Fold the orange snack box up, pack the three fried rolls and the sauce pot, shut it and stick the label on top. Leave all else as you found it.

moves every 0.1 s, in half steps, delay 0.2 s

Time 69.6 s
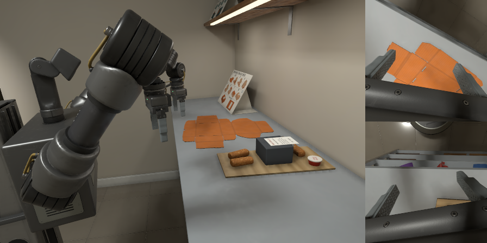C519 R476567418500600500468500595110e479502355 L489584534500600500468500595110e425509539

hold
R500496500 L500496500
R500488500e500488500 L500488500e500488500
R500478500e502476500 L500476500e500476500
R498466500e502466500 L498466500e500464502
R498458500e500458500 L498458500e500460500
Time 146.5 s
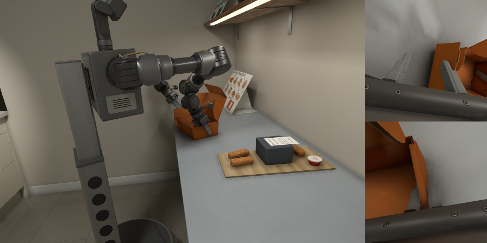C519 R528619544543588518539500408008e535520501 L492605626562577482534453419058e401526669

hold
hold
hold
L504502500
L506502501
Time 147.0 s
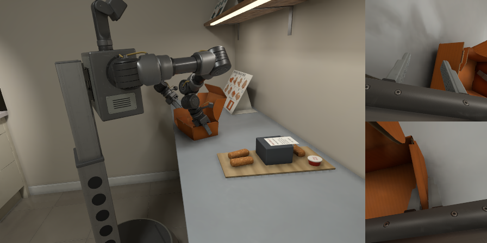C519 R528619544543588518538500408008e535520501 L492605626562577482535453419058e401526669

hold
hold
hold
L507500485
R502520500 L515498465
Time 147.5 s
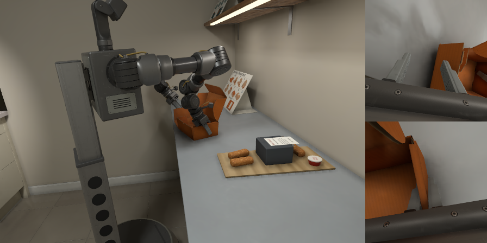C519 R528619544543588518538500408008e535520501 L492605626562577482535453419058e401526669

L525502444
L530508434e567506486
L528512436e568506484
L525512448
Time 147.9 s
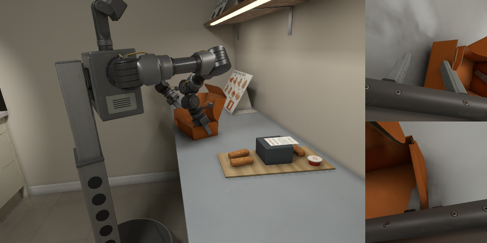C519 R527619544543589518538500408008e535520501 L495605618562576482534453419058e410526668

L517510461
L512506473
L507502487
hold
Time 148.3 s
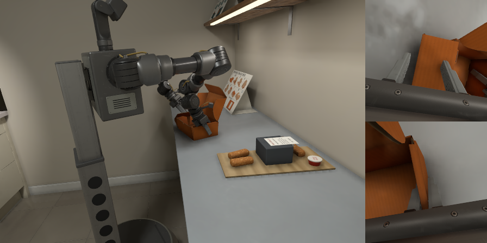C519 R527619544543589518538500408008e535520501 L499607608562577482535453419058e420528665

hold
L505504492
L510506483
L512502475
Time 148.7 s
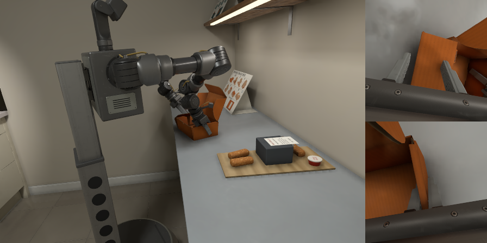C519 R527619544543589518538500408008e535520501 L500607606562577482535453419058e421528665

L515496469
L519492462
L522494454
L525498448e561492473
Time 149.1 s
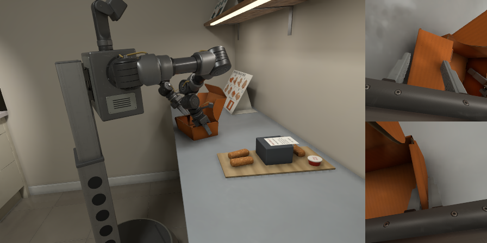C519 R527619544543589517538500408008e535520501 L502607601562576482535453419058e427528662

L525504448502500502500
L519508464511500507500
L512512483523500510500
L508512495531500513500
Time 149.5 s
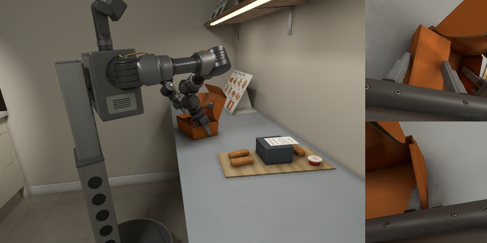C519 R527619544543589517538500407008e535520501 L506606591561577483535454418059e441526655

L506512499531500513500
L506514501531500515500
L504518502533500515500
L504520502533500515500
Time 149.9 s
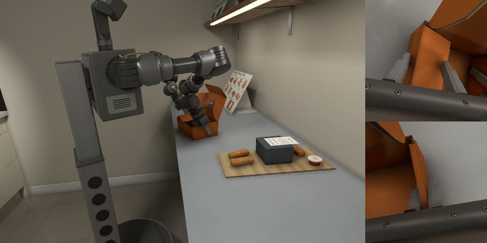C519 R527619544543589517538500407008e535520501 L507608589555583497537472412058e453520645

L504518502531500513500e566484411
L502512502521500508500e541490439
L502506502e519494471
hold
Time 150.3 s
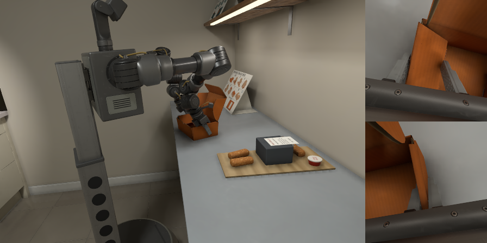C519 R527619544543589517538500408008e535520501 L508611589547587518538498408058e469515626

hold
hold
hold
L503514512500500502478
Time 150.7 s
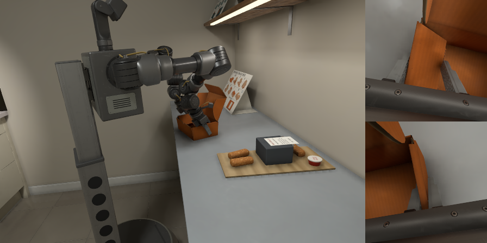C519 R527619544543589517538500408008e535520501 L507612589546587519539500408058e470515625

L504528522
L503534530
L503534530500502500500
L502520522
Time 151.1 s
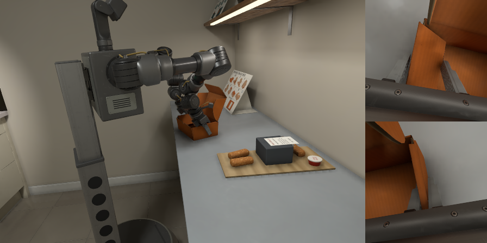C519 R527619544543589517538500408008e535520501 L508615592546587519539500408047e468518628

L501512514
hold
hold
hold
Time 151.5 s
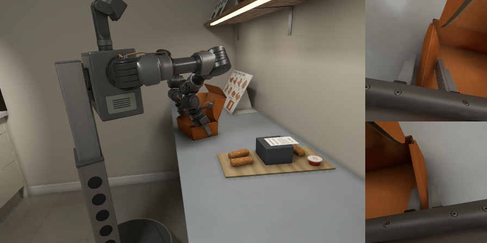C519 R527619544543589517538500407008e535521501 L508617594546587518538499407037e466520631

hold
hold
hold
hold
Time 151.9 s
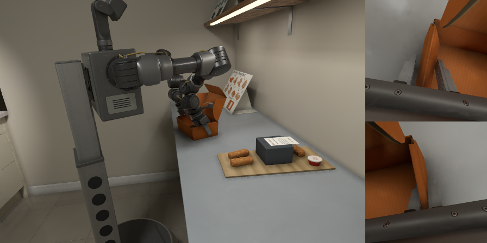C519 R527619544543589517538500407008e535521501 L508618594545587518538499408037e466520631

R504518502503500490506 L501508508502500498471
L499510512
L499510514
L499512516
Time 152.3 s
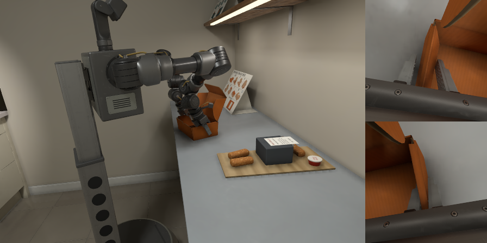C519 R527619544543589517538500408008e535521501 L508618594545587518538500408036e466520631

hold
hold
hold
L503510506500502498497
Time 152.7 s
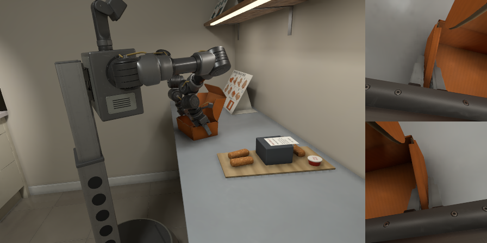C519 R527619544543589517538500408009e535521501 L507618595545587518539500408009e466520632

R504520500 L503512506
R504526502 L503520506
R504532502 L503528506
R504538504 L503536506500500498500
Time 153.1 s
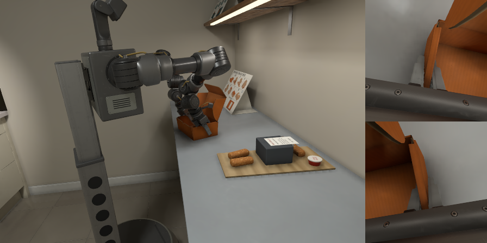C519 R527619544543589517538500407009e535521501 L507618595545587518538500408009e466520632

R504542504 L501546506
R502548504 L501552506
R503550506 L503556506500502500505
R503548506
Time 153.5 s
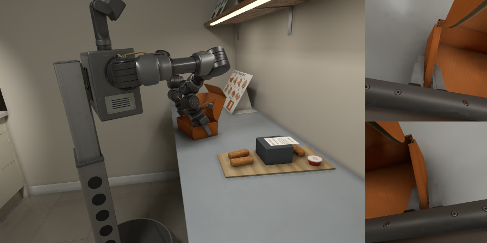C519 R527620544542589517538499407009e535522501 L507619595545587519538500408009e465522632

R505546506
R509506507498500502500 L507508507500500502500
L509504507500500498500
hold
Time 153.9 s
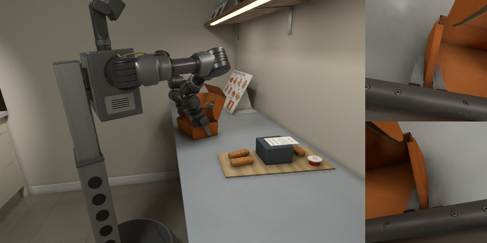C519 R527621544540590516538499407009e535521500 L507620595541590517538500408009e465522632

hold
L502504502
R502512502 L502512502
R502520502 L504520502
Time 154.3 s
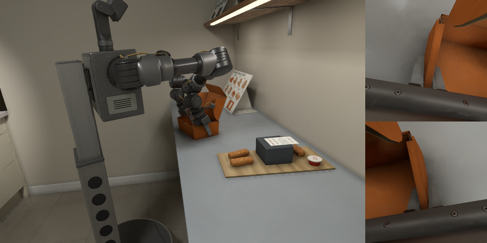C519 R528620545539591516538499408009e536521499 L508620596541590517538500408009e465521633

R502526502 L504526502
R502532502 L504530502
R502536502 L504534502
hold
